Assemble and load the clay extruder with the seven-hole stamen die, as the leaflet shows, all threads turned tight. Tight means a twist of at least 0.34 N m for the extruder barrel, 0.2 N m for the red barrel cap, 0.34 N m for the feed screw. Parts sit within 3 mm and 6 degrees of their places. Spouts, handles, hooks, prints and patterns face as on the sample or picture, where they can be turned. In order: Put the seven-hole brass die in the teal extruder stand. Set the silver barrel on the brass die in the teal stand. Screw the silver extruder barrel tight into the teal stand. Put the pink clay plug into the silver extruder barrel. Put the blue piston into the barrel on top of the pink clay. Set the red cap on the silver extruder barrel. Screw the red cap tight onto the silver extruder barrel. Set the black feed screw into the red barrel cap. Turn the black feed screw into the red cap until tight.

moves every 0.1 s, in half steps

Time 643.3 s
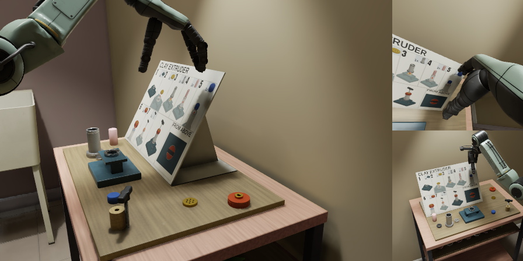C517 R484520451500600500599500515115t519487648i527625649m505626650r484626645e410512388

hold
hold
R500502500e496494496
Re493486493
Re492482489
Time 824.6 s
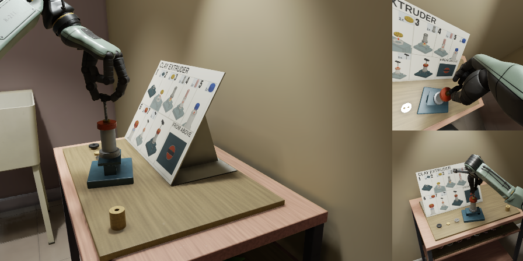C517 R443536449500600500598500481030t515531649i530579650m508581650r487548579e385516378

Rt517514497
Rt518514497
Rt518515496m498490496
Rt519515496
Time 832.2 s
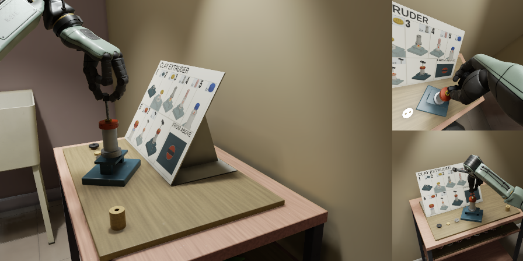C517 R444536449502600504596499471026t519534648i530579650m507578649r487548579e385516379

R497500503503506500500m500496499
R496500510509514497500
R496500510514520495500
R497500506519522493500
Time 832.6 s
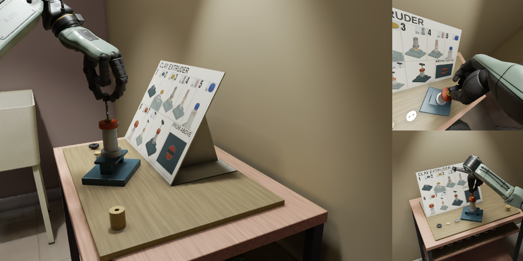C517 R443536450504599509593499462026t517534648i530579650m508580650r487548579e384516379

R497502503519522493500t505502500
R496504501517524492500t507502500
R496504501513518493500m500493498
Rt510503500
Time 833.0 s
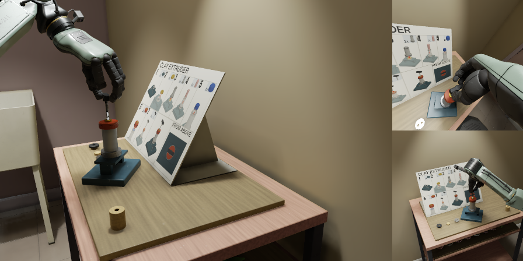C517 R444536449512597520586499449028t514532648i530579650m509581650r487548579e382517377

Rt511504500m499492498
R497504506t512504500
Rt513504500m498491498
Rt514504500
R497504506504506499500t515505499
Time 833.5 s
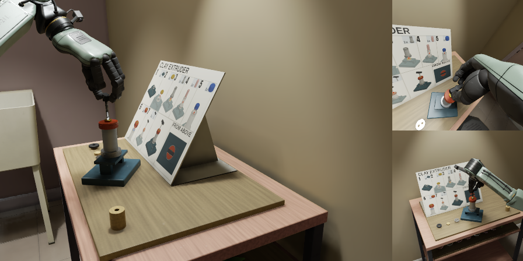C517 R443536449513597520586499449028t515532649i530579650m509581650r487548579e382517376

R496506504509516497500t516505499m498490497
R496506504510518496500
Rt518506499m498489496
Rt519507499m498488496
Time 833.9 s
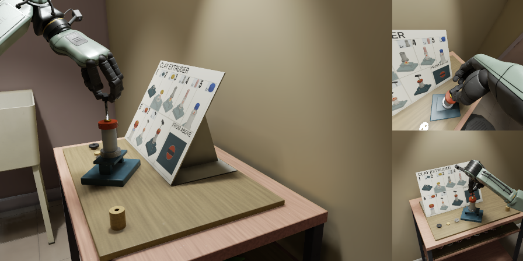C517 R443536449517596523582499443029t514531648i530579650m509581650r487548579e381518376

Rt520507499
Rt520509499
Rt518510498
Rt518511498
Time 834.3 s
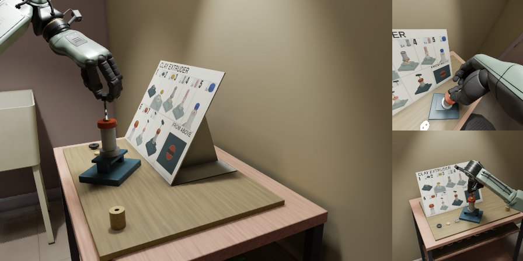C517 R443536450517596523582499443030t517529649i530579650m508578649r487548579e381518376

Rt518512498
Rt518513498m498492498
hold
Rt518514497
hold
Rt519515497
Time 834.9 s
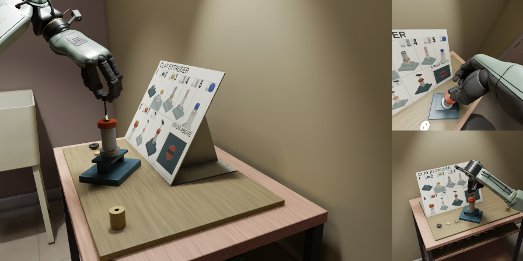C517 R443536450517596523582499443029t518530649i530579650m508578650r487548579e381518376

hold
Rt519516496
hold
Rt518516496
Rt518517496m498492497
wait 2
Rt518518495
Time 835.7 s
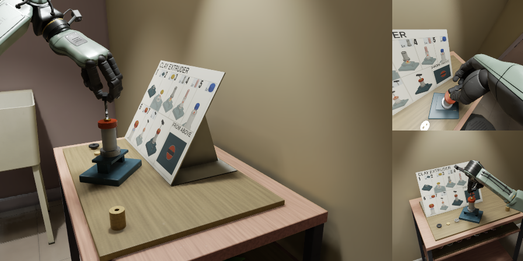C517 R443536450517596523582499443028t518531649i530579650m508579650r487548579e381518376

hold
hold
Rt518518495
Rm498490497
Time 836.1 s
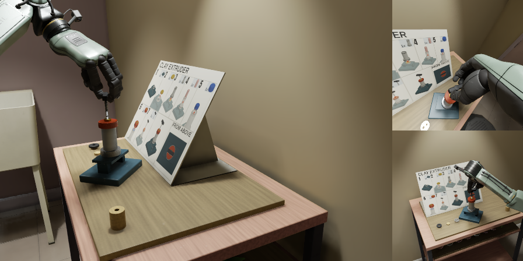C517 R443536450517596523582499443028t518532649i530579650m508580650r487548579e381518376

hold
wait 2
Rt517518495m499490497
hold
hold
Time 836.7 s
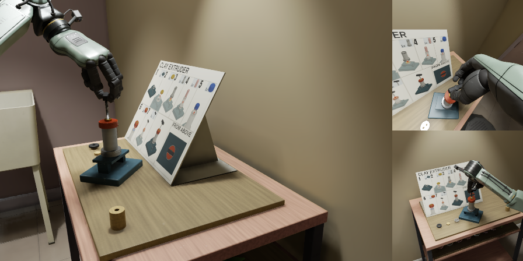C517 R443536450517596523582499443028t519532649i530579650m509580650r487548579e381518376

Rt517519495m498489497
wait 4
Rt516518494
Rt516518495m498488496
Rt515518495
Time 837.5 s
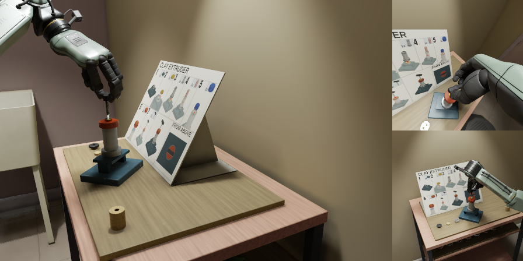C517 R443536450517596523582499443027t520533649i530579650m508580650r487548579e381518376

hold
hold
R501502499497500506500m498487496
R499502501493492507500
R497500503491488508500t514518495
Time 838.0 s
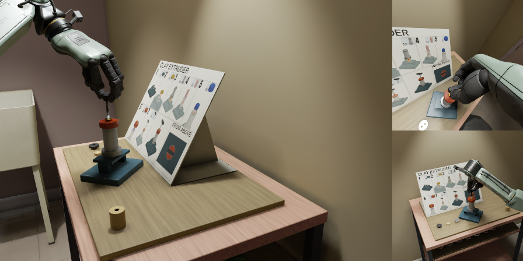C517 R443536451515597521585498447026t521534649i530579650m508580650r487548579e382517377

R497498503491488508500
R497498503489488508500t512516495
R499498504489488508500t511515495
R500498503490488507500t509514495m499486495
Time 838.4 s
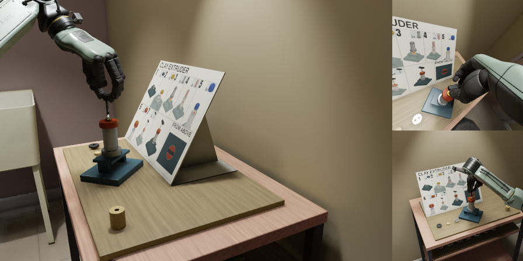C517 R442536451507599513591499458024t524537648i530579650m507580650r487548579e383516379

R500496503491488505500t508512496i500501500m499487495
R500486503500494503500t506506497i500505500m499491496
R497472497507498499500t505501498i500508500m499496496
R489452483516498493500t503494499i500510500m500501497
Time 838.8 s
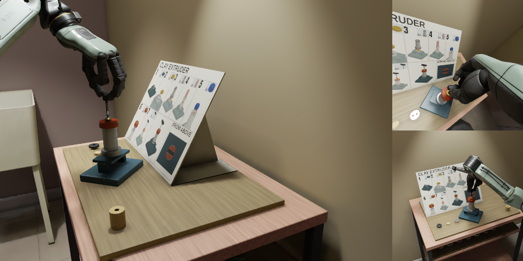C517 R442534451505599512593500465026t526537647i530583650m507579650r487548579e383516378

R477442464520498492500t500488500i500511500m500508497
R467458451517498495500t493479502i500511500m501517501
R467474448511500497500t492483502m501516503
R477488461t493489501m501511502
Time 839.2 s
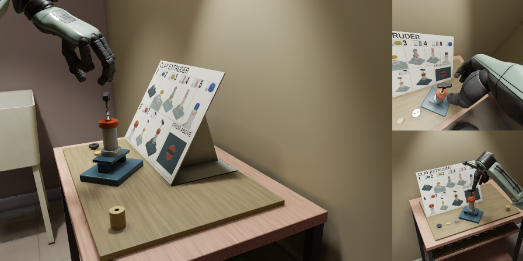C517 R436524442509597524594500466056t523519648i530596650m507593648r487548579e379521369

R486494477501500499500m501505501
R493498490
R497500497500500500500
hold
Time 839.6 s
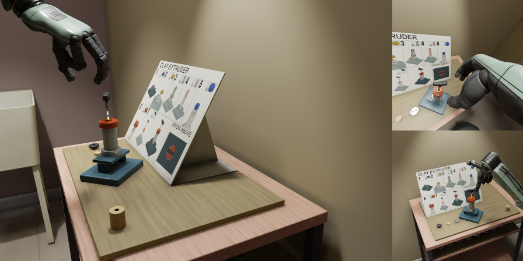C517 R434523439510596525594499466063t519515649i530597650m508597649r487548579e378522366

hold
hold
hold
hold
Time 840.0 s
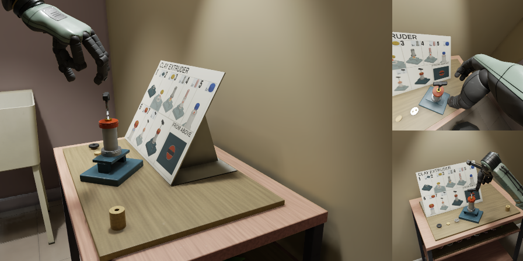C517 R434523439509596525594500466063t519515649i530597650m508598649r487548579e378522366

hold
hold
hold
hold
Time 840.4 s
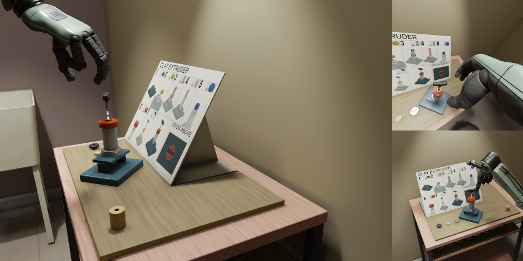C517 R434523439509596525594500466063t519515649i530597650m508598649r487548579e378522366

done
